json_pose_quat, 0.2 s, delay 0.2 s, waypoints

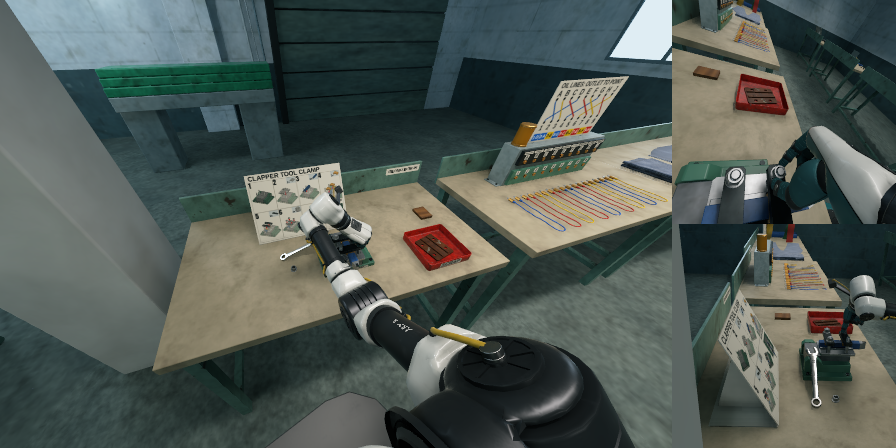R 508 -430 992, 18 -17 -97, -69 -73 0, 8, tips 15 31 124, 16 63 126, 7 45 63, -10 43 56, -22 42 51. Base. Camera 65 -50 1568, 64 -41 -65, -53 -85 0
{"arm": {"position": [0.508, -0.430, 0.992], "rotation": [0.047, 0.922, -0.366, 0.117], "gripper": 0.008, "thumb": [0.015, 0.031, 0.124], "index": [0.016, 0.063, 0.126], "middle": [0.007, 0.045, 0.063], "ring": [-0.010, 0.043, 0.056], "little": [-0.022, 0.042, 0.051]}, "base": [0.000, 0.000, 0.000]}

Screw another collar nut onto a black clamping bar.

{"arm": {"position": [0.507, -0.432, 0.992], "rotation": [-0.006, 0.993, 0.050, 0.109], "gripper": 0.013, "thumb": [0.015, 0.027, 0.124], "index": [0.016, 0.066, 0.126], "middle": [0.006, 0.044, 0.064], "ring": [-0.010, 0.043, 0.055], "little": [-0.021, 0.041, 0.051]}, "base": [0.000, 0.001, 0.000]}
